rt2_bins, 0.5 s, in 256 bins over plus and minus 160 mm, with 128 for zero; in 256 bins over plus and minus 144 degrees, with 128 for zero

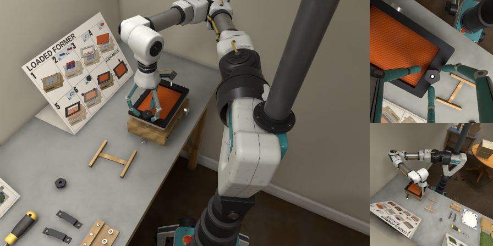R 301 -284 132, 0 1 -100, 31 95 1, 51, tips 0 -32 199, 28 15 200, -28 16 199. Base. Camera 186 442 930, -2 -66 -75, -99 -7 9

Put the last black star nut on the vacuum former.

0 192 173 134 128 128 152 180 128 128 128 128 128 128 128 128 128 128 128 128
